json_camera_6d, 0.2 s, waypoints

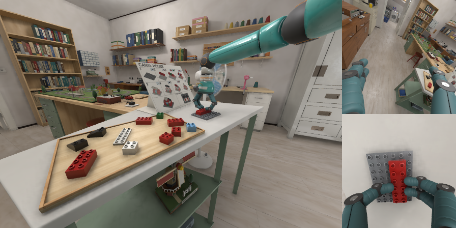R 175 -22 605, 1 95 32, -62 -24 74, 19, tips 0 -18 129, 12 17 130, -12 17 130. L -332 -55 -389, -66 14 73, 54 -59 60, 126, tips 0 75 145, 12 -74 147, -12 -74 147. Base. Head -45 19. Camera 201, 0 -95 -33
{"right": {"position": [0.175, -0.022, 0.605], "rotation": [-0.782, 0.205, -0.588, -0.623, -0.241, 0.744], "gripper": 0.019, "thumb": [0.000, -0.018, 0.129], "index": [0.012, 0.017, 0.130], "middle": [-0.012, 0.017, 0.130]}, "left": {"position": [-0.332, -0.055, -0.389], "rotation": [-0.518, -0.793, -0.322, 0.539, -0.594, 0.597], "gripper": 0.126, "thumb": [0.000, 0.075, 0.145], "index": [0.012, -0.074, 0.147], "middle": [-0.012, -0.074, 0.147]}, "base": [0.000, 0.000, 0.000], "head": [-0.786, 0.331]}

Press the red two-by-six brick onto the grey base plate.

{"right": {"position": [0.175, -0.021, 0.605], "rotation": [-0.782, 0.205, -0.589, -0.624, -0.236, 0.745], "gripper": 0.019, "thumb": [0.000, -0.019, 0.129], "index": [0.012, 0.018, 0.130], "middle": [-0.012, 0.018, 0.130]}, "left": {"position": [-0.332, -0.054, -0.390], "rotation": [-0.522, -0.791, -0.318, 0.537, -0.595, 0.599], "gripper": 0.126, "thumb": [0.000, 0.075, 0.145], "index": [0.012, -0.074, 0.147], "middle": [-0.012, -0.074, 0.147]}, "base": [0.000, 0.000, 0.000], "head": [-0.775, 0.327]}
